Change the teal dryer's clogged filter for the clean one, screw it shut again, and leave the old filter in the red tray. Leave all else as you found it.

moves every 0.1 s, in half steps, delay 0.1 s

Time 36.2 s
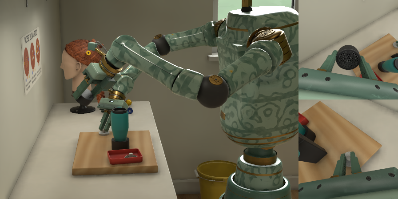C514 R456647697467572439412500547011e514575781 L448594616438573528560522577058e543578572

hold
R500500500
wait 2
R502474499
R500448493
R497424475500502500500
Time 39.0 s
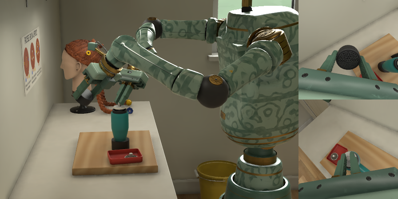C514 R474609655459572444419500559011e504554757 L448594616438573528560522577058e543578572

R500512500
R500512500
R503512500
R503512500
R500512500
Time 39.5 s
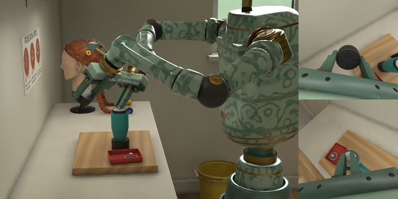C514 R474612655458571444419500559011e504557757 L448594616438573528560522577058e543578572

hold
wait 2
R500506500
R500502500502500499516
Re499492496
hold
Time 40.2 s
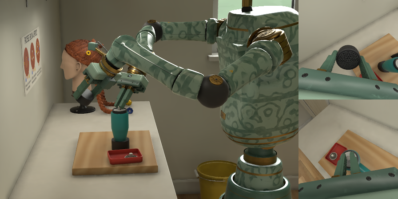C514 R474613655459572444419500559027e504556756 L448594616438573528560522577058e543579572

R503498500
R504494502 L504498502499498498500
R503476508 L512502516498496491500
R501456519500500500518 L522506536495496484500
R490454547 L533508555491494474500
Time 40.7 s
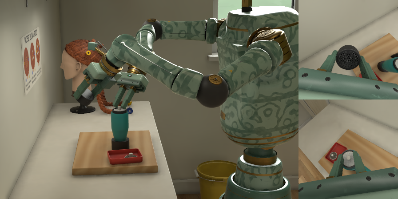C514 R474610656459572444419500559027e504553758 L449594618440576527560520577058e542577573

R476462578500502500536 L542508566489490468500
R463474595e525478581 L545510574489490466500
R459480600500500500519e530482580 L546510575488490464500
R460482597e532484573 L546510573488490464500
R460484597503502500518e534492569 L546508573490490463500
